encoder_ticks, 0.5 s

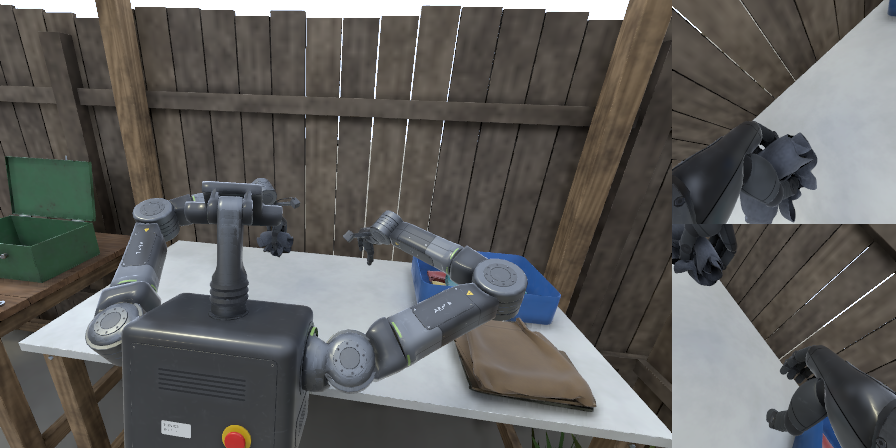R joints 142 62 -111 114 -104 53 -143, 569 -236 192, 31 -1 -95, 89 36 29, 54, tips 15 12 124, 21 81 125, 4 81 126, -12 82 121, -28 84 110. L joints 128 23 -97 78 91 -80 50, 613 80 177, -17 2 -98, -98 9 17, 30, tips 15 -23 124, 21 -67 125, 4 -69 125, -13 -63 121, -27 -65 109. Torso joints 146. Base. Camera -364 -237 641, 93 11 -35, 13 -99 4
3662,2754,785,3348,865,2647,422,54,15,12,124,21,81,125,4,81,126,-12,82,121,-28,84,110,3503,2311,945,2932,3084,1135,2616,30,15,-23,124,21,-67,125,4,-69,125,-13,-63,121,-27,-65,109,146,0,0,2048

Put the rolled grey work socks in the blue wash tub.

3662,2755,785,3348,865,2647,422,54,15,12,124,21,82,125,4,82,125,-13,81,122,-28,84,109,3503,2311,945,2932,3084,1134,2616,29,15,-24,124,21,-66,125,4,-69,125,-13,-63,121,-27,-65,109,146,-1,-149,2046
